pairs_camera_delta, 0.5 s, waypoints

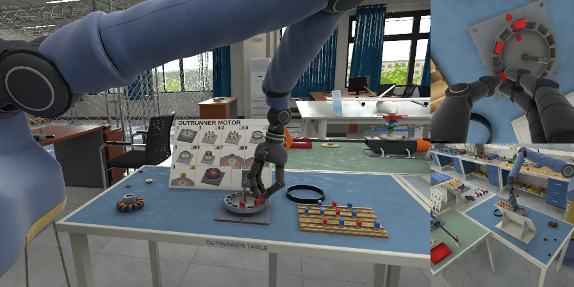R 165 163 974, -14 96 22, -79 -25 56, 0, tips 0 -12 177, 15 13 179, -15 4 176. Base. Camera 441, -4 -97 -23

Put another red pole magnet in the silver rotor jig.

position x=+0 y=+0 z=+0 grip=+13 thumb thumb_x=+0 thumb_y=-7 thumb_z=+0 index index_x=+0 index_y=+6 index_z=-1 middle middle_x=+0 middle_y=+11 middle_z=+2 | base forward=+0 left=+0 turn_left=+0.0
